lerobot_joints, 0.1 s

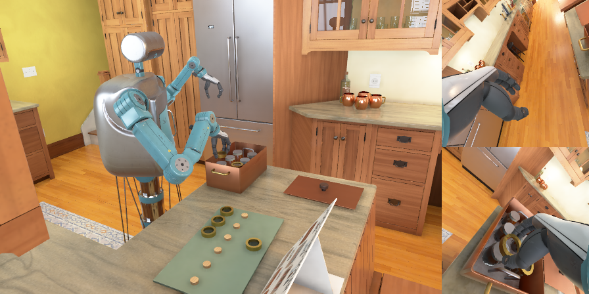R joints 38 26 -52 125 38 -84 18, 364 -28 155, 0 0 -100, 63 78 0, 48, tips 15 15 124, 24 79 125, 6 78 125. L joints -8 61 50 128 69 -102 20, 326 474 323, 0 0 -100, -99 -15 0, 44, tips 15 -18 124, 24 -76 125, 6 -76 126. Torso joints 457. Base. Camera 408 -1462 735, -3 93 -36, 100 1 -5
{"right_j1.pos": 37.8, "right_j2.pos": 25.7, "right_j3.pos": -51.9, "right_j4.pos": 125.4, "right_j5.pos": 38.4, "right_j6.pos": -84.5, "right_j7.pos": 18.2, "right_grip.pos": 50, "right_thumb_x.pos": 14.7, "right_thumb_y.pos": 15.2, "right_thumb_z.pos": 124.1, "right_index_x.pos": 23.8, "right_index_y.pos": 78.6, "right_index_z.pos": 125.1, "right_middle_x.pos": 6.2, "right_middle_y.pos": 78.2, "right_middle_z.pos": 125.3, "left_j1.pos": -8.2, "left_j2.pos": 60.8, "left_j3.pos": 50.0, "left_j4.pos": 128.0, "left_j5.pos": 68.9, "left_j6.pos": -102.3, "left_j7.pos": 20.0, "left_grip.pos": 45, "left_thumb_x.pos": 15.2, "left_thumb_y.pos": -17.6, "left_thumb_z.pos": 124.2, "left_index_x.pos": 24.3, "left_index_y.pos": -76.3, "left_index_z.pos": 125.5, "left_middle_x.pos": 6.0, "left_middle_y.pos": -76.1, "left_middle_z.pos": 125.5, "t1.pos": 456.6, "forward.pos": 0.0, "left.pos": 0.0, "turn_left.pos": 0.0}

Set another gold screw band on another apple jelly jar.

{"right_j1.pos": 38.5, "right_j2.pos": 24.4, "right_j3.pos": -53.2, "right_j4.pos": 122.6, "right_j5.pos": 38.3, "right_j6.pos": -85.7, "right_j7.pos": 17.8, "right_grip.pos": 35, "right_thumb_x.pos": 15.2, "right_thumb_y.pos": 28.3, "right_thumb_z.pos": 122.2, "right_index_x.pos": 23.0, "right_index_y.pos": 71.0, "right_index_z.pos": 124.2, "right_middle_x.pos": 6.1, "right_middle_y.pos": 71.6, "right_middle_z.pos": 124.1, "left_j1.pos": -8.2, "left_j2.pos": 60.8, "left_j3.pos": 50.0, "left_j4.pos": 127.9, "left_j5.pos": 68.9, "left_j6.pos": -102.2, "left_j7.pos": 20.0, "left_grip.pos": 46, "left_thumb_x.pos": 15.3, "left_thumb_y.pos": -17.3, "left_thumb_z.pos": 124.2, "left_index_x.pos": 24.2, "left_index_y.pos": -76.4, "left_index_z.pos": 125.4, "left_middle_x.pos": 5.9, "left_middle_y.pos": -76.1, "left_middle_z.pos": 125.5, "t1.pos": 456.6, "forward.pos": -0.1, "left.pos": 0.1, "turn_left.pos": 0.0}
